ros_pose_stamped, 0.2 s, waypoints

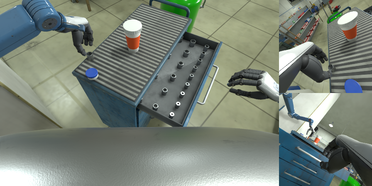R 544 -477 817, 42 70 -58, 30 49 82, 28, tips 22 42 176, 30 91 178, 5 92 178, -17 92 172, -40 95 155. L 701 253 941, 0 0 -100, -98 18 0, 48, tips 21 -32 176, 30 -101 178, 6 -101 178, -17 -102 173, -39 -105 155. Camera 124 -1 1465, 51 0 -86, -1 -100 0
right_pose: {position: {x: 0.5435, y: -0.4770, z: 0.8168}, orientation: {x: 0.239, y: 0.856, z: 0.443, w: 0.119}}
right_gripper: {position: 0.0279}
right_thumb: {thumb_x: 0.0216, thumb_y: 0.0422, thumb_z: 0.1764}
right_index: {index_x: 0.0298, index_y: 0.0911, index_z: 0.1779}
right_middle: {middle_x: 0.0054, middle_y: 0.0916, middle_z: 0.1777}
right_ring: {ring_x: -0.0173, ring_y: 0.0920, ring_z: 0.1722}
right_little: {little_x: -0.0395, little_y: 0.0946, little_z: 0.1553}
left_pose: {position: {x: 0.7008, y: 0.2529, z: 0.9409}, orientation: {x: -0.640, y: 0.769, z: 0.001, w: 0.001}}
left_gripper: {position: 0.0477}
left_thumb: {thumb_x: 0.0213, thumb_y: -0.0321, thumb_z: 0.1764}
left_index: {index_x: 0.0297, index_y: -0.1011, index_z: 0.1781}
left_middle: {middle_x: 0.0055, middle_y: -0.1011, middle_z: 0.1783}
left_ring: {ring_x: -0.0175, ring_y: -0.1019, ring_z: 0.1726}
left_little: {little_x: -0.0390, little_y: -0.1051, little_z: 0.1552}

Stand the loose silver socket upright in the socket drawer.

right_pose: {position: {x: 0.5433, y: -0.4769, z: 0.8171}, orientation: {x: 0.239, y: 0.858, z: 0.438, w: 0.119}}
right_gripper: {position: 0.0288}
right_thumb: {thumb_x: 0.0218, thumb_y: 0.0420, thumb_z: 0.1764}
right_index: {index_x: 0.0298, index_y: 0.0910, index_z: 0.1780}
right_middle: {middle_x: 0.0053, middle_y: 0.0920, middle_z: 0.1780}
right_ring: {ring_x: -0.0174, ring_y: 0.0919, ring_z: 0.1722}
right_little: {little_x: -0.0394, little_y: 0.0947, little_z: 0.1552}
left_pose: {position: {x: 0.7031, y: 0.2492, z: 0.9158}, orientation: {x: -0.643, y: 0.766, z: 0.000, w: 0.003}}
left_gripper: {position: 0.0478}
left_thumb: {thumb_x: 0.0214, thumb_y: -0.0317, thumb_z: 0.1765}
left_index: {index_x: 0.0296, index_y: -0.1013, index_z: 0.1781}
left_middle: {middle_x: 0.0057, middle_y: -0.1018, middle_z: 0.1779}
left_ring: {ring_x: -0.0175, ring_y: -0.1024, ring_z: 0.1726}
left_little: {little_x: -0.0390, little_y: -0.1049, little_z: 0.1551}
